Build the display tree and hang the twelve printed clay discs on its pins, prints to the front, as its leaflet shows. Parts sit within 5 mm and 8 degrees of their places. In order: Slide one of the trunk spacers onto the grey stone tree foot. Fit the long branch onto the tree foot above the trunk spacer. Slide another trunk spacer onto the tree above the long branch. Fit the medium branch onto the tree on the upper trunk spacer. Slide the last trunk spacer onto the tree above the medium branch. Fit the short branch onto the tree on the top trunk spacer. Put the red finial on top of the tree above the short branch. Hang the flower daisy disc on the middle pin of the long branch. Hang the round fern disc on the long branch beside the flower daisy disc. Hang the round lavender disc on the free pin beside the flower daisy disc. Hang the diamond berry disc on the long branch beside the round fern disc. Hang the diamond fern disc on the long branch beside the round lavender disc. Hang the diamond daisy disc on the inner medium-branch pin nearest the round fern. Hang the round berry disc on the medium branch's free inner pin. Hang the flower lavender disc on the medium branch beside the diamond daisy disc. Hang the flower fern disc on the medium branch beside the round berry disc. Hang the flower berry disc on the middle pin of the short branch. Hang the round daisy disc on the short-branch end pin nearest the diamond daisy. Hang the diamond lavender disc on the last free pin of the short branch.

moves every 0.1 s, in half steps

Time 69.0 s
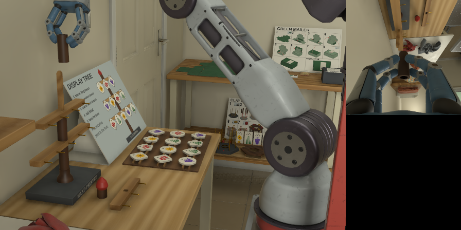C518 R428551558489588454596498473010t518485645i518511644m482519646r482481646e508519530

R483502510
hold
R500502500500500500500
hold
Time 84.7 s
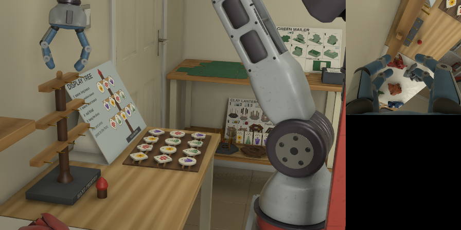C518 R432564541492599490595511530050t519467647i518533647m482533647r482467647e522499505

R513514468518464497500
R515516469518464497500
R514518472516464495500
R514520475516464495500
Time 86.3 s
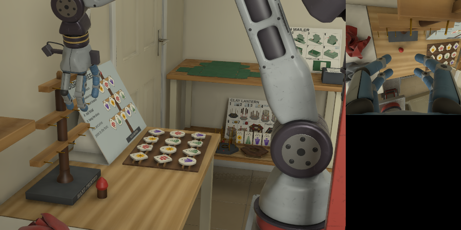C518 R445584529502596527520473594050t519467647i518533647m482533647r482467647e531492491

R512532506512464489500
R512532509510462487500
R510532510510462487500
R511532512510464487500
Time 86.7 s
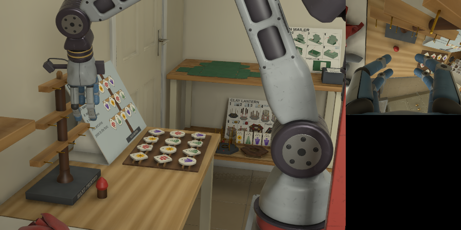C518 R447591531502594535493466594050t519467647i518533647m482533647r482467647e530492490

R511532512509464486500
R508532511509464486500
R508532511509464486500
R508532511509464486500
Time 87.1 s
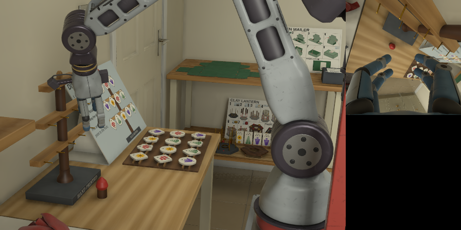C518 R449597534501591541466462586050t519467647i518533647m482533647r482467647e529493490

R507532512508464484500
R505530514508464484500
R505532514507466485500
R507532512507464485500
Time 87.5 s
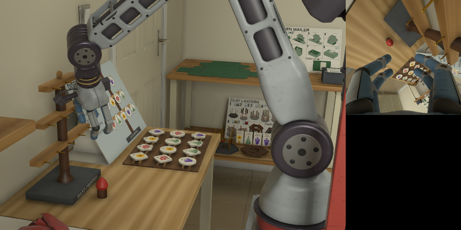C518 R451603536500589546442463572050t519467647i518533647m482533647r482467647e527494491

R504532512505464484500
R504532512505464484500
R504534512505464484500
R506532511505464484500
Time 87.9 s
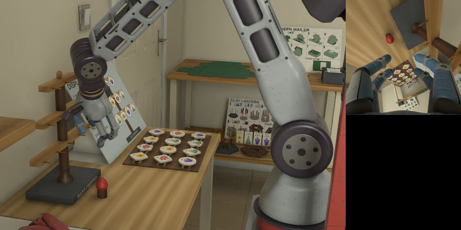C518 R452610539498587549422468553050t519467647i518533647m482533647r482467647e524495492

R504532512505464484500
R503534510505464484500
R501534512505464484500
R502534509504464482500
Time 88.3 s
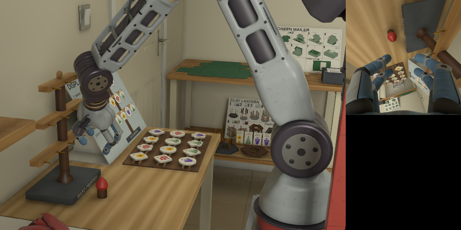C518 R452617541495586551408477530050t519467647i518533647m482533647r482467647e521497493

R502534509503464483500
R500534507503466483500
R502536509503466483500
R500546507501466482500
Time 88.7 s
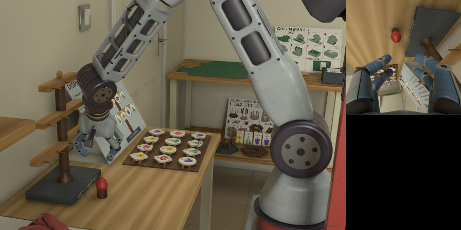C518 R452624543493586551401488506050t519467647i518533647m482533647r482467647e517499495

R500552507501468482500
R499552506499476486500
R501542504499486488500
R501526502
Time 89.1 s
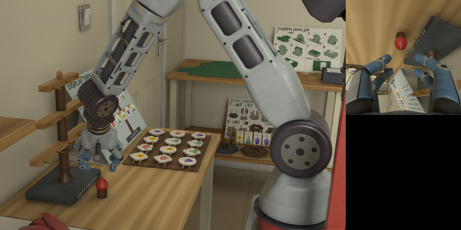C518 R453634544493587550401499489050t519467647i518533647m482533647r482467647e511503498

hold
hold
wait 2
R502516499t500502500i500498500m500497500r500502500
R503534498t500506499i500492499m500492499r500507499
